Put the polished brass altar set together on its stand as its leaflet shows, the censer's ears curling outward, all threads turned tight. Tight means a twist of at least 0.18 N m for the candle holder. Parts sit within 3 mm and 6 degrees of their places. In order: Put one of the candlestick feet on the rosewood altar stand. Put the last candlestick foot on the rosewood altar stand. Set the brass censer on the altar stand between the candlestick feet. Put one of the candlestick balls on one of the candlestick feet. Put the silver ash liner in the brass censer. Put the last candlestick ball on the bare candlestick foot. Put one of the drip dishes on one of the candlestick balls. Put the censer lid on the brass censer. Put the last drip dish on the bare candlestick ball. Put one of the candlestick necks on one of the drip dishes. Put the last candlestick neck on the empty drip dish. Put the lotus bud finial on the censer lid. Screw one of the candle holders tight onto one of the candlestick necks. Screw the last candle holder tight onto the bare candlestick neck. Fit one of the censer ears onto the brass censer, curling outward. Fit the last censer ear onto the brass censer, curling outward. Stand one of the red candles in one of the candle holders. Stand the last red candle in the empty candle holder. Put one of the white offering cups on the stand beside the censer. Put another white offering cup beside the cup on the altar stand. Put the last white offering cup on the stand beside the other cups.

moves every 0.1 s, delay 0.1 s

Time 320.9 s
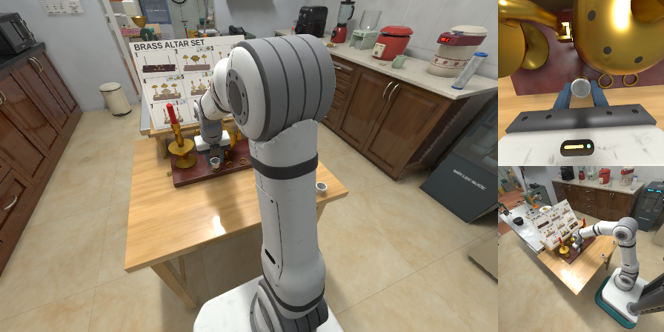C543 R469622386493598517593500536037e509520302 E477543

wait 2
R500502500
R500504500
R500505500
R501504499
R501504499
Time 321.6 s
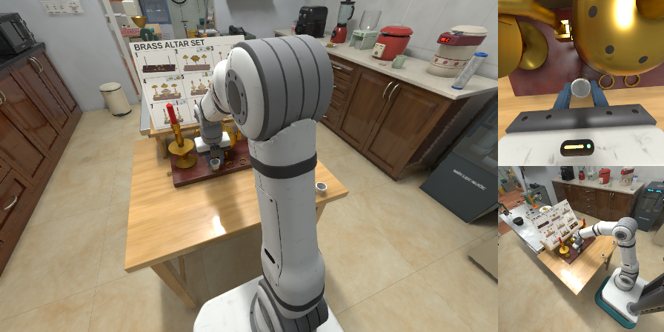C543 R469623386493598517593500536037e509521303 E477543

R500504500
R500504500
R500503500
hold
R500502500
hold
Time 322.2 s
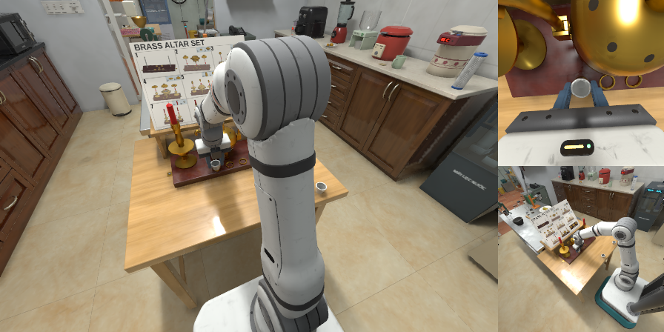C543 R469625386493598517593500536037e509521304 E477543

hold
R500500500
hold
hold
hold
R500500500500500500510
R500500500500500500507
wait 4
R500492500
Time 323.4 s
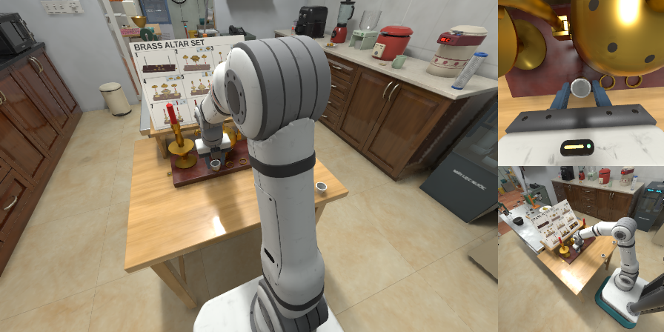C543 R469625386493598517593500536044e509521304 E477543

R501485499500499500500
R505481495500496500500
R510481490500492500503
R521486479500488500500
R531492470500484500504
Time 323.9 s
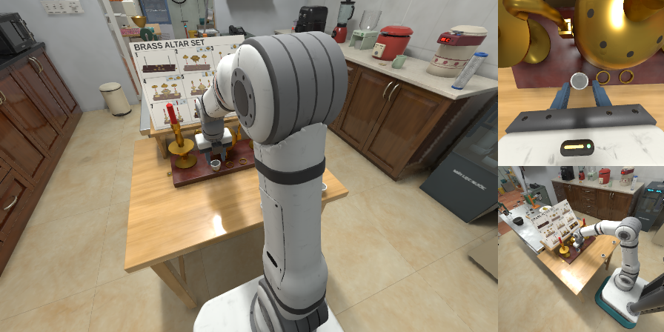C543 R471617383492598516591500542044e512519299 E477543

R537497465500483500500
R538500464499483500500
R538502463499483500500
R539503463500482499504
R539502463500482499500
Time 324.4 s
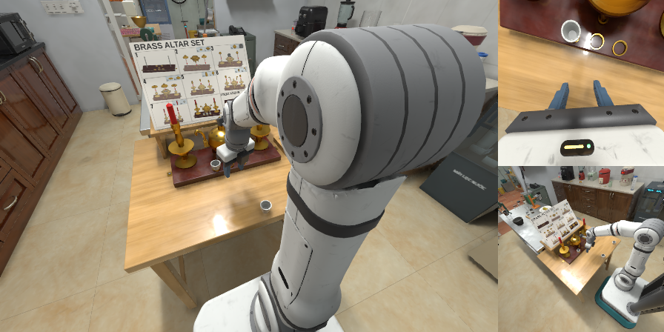C543 R490616366487598513574501568048e522516279 E477543

R538502463499483500500
R537504464499483500500
R535507467500484499500
R526510475500487499500
R516511485499490499500
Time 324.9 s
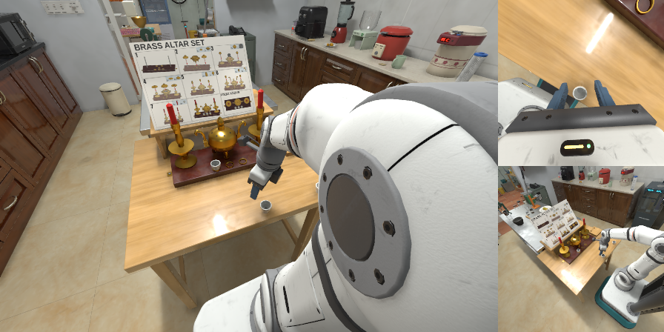C543 R510618347483598509549500587052e524517259 E477543

R507508494
R502503498
hold
hold
hold
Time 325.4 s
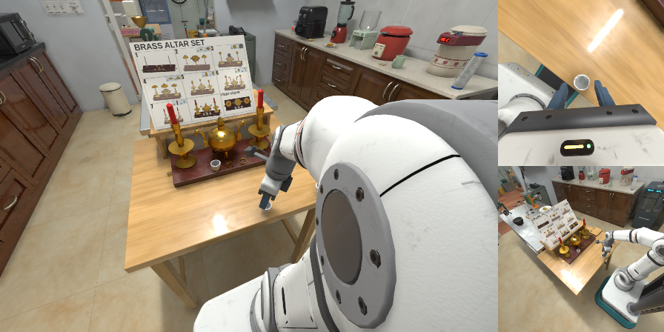C543 R514621343483598507541500591052e523517258 E477543

R501505500
R501512500
R500517500
R500519500
R500517500
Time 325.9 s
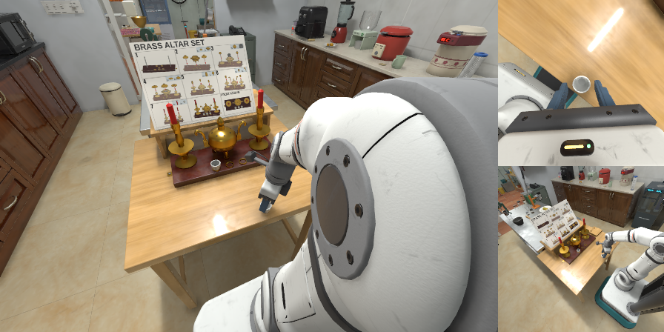C543 R515627343484598507541500591052e523516261 E477543

R501512500
R500506499
hold
R500500500
R501500500500499500460
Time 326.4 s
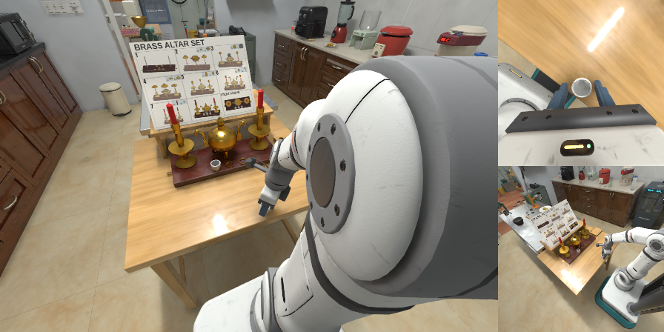C543 R515631343484598507541500591052e523516266 E477543

R500500500500499500460
R500500500500500500460
R500500500500501500460
R500500500500500500461
hold
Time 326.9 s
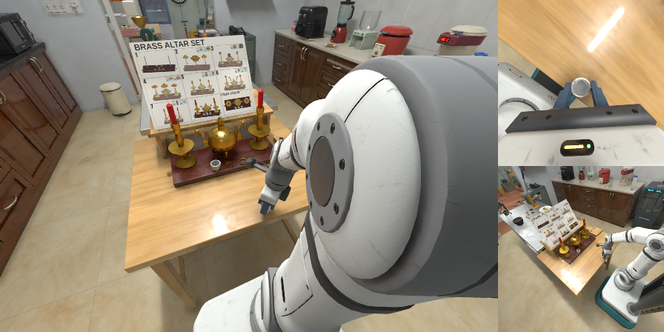C543 R515631343484598507540500591036e523516266 E477543

hold
hold
R500491501500501500500
R498483504500503500500
R490479515500509500500
R481481528500515500500
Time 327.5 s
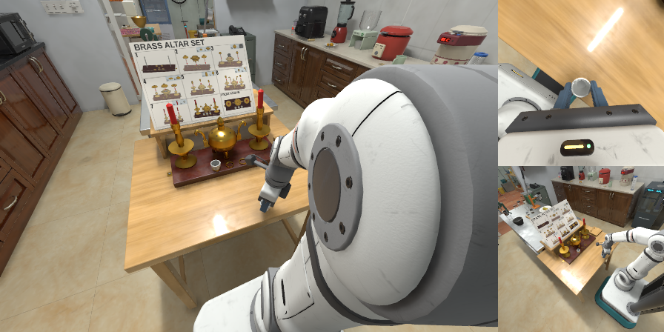C543 R514628343484598508542500591035e523516263 E477543

R474486539500518500500
R470490544500519500500
R468493547500520501500
R468493547501520501500
R469494547501520501500
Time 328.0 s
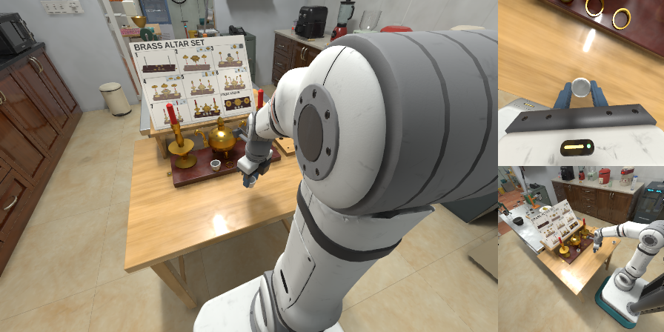C543 R500620363487599511569501572035e523515278 E477543

R469494547501520500500
R470497545501519500500
R473501540501518501500
R482507527501514501500
R491510514500508500500
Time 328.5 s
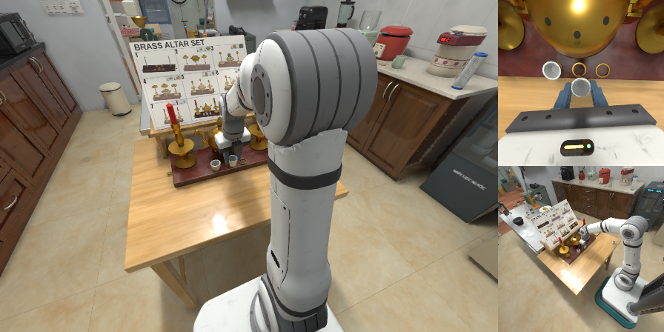C543 R483619388492598516591501541035e514520301 E477543

R497507505500504500500
hold
hold
hold
hold
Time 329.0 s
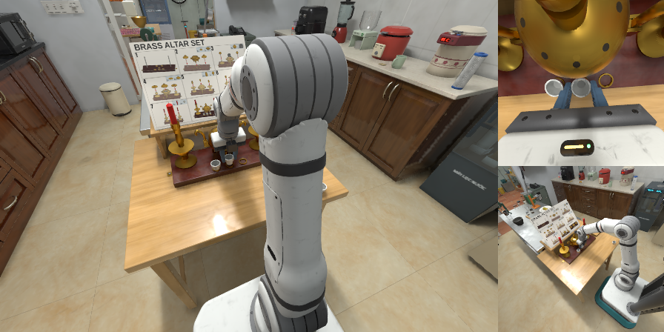C543 R481621391493598516593501536035e513520304 E477543

hold
R501502500
R501504500
R500504500
R500504500
R500504500
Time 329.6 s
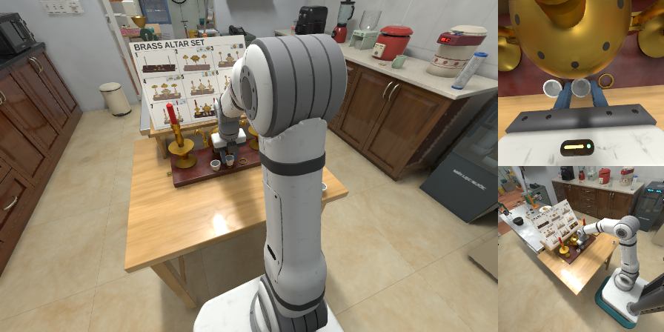C543 R482623391493598516593501536035e513520304 E477543

R500504500
R500504499
R500504499
R500502500
hold
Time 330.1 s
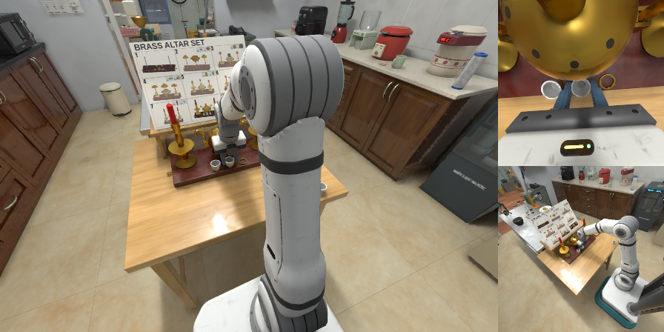C543 R482625391493598516593501536035e513521305 E477543

hold
R500500500
hold
hold
hold
R500500500500500500510
R500500500500500500509
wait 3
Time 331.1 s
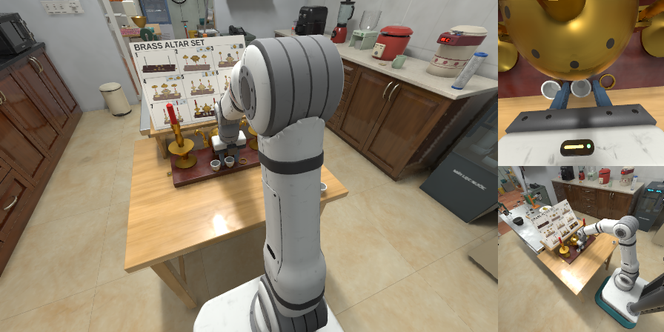C543 R482625390493598516593501536044e513521305 E477543

hold
R500492500
R501484500
R506480498
R514481495
R529486490
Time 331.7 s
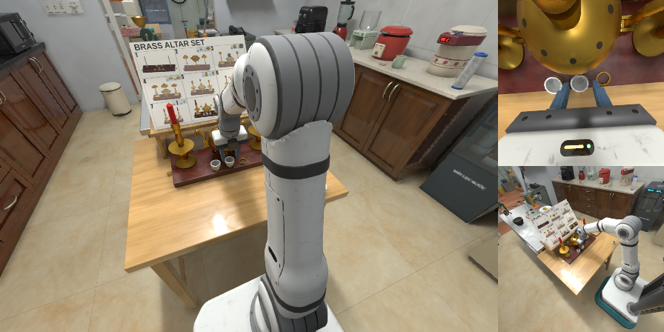C543 R483618390493598516593501536044e514520302 E477543

R543492486500500500503
R550497483
R551500482
R551501482
R551502483
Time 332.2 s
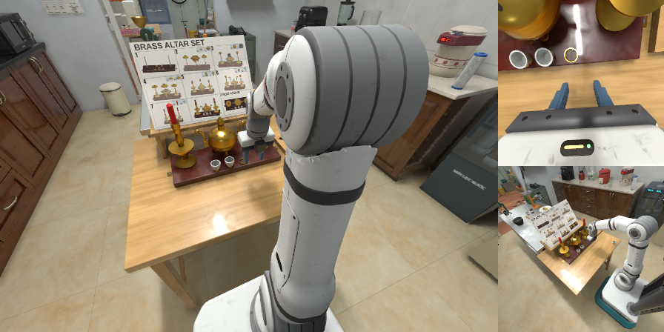C543 R510616381493598517593501536047e522516289 E477543

R552502483
R552502483500500499503
R552501483
R552501483
R552502482
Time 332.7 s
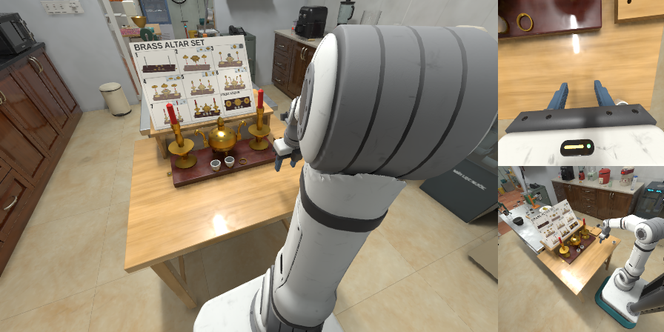C543 R535616373493598517593501536050e525516283 E477543

R551503482
R550504483
R547506485500500499503
R536509489
R522511493
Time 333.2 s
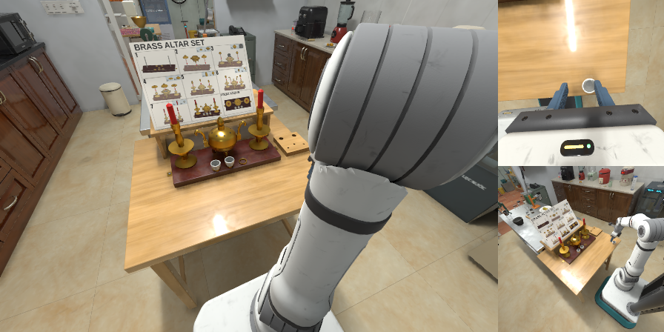C543 R563619364493598518593500536054e528516283 E477543

R510508497
hold
hold
hold
hold
R500505500
